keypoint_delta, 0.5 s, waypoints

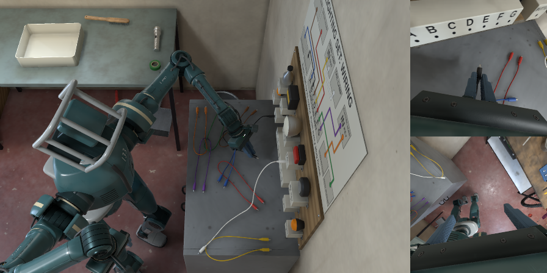R -254 1082 264, 0 100 0, -47 0 -88, 110. L 177 1423 793, 49 81 -33, -54 -1 -84, 11. Base. Camera 2421, -1 85 52, 100 1 0

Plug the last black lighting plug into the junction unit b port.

R500500500 L500469506531501553506501541 B500500500
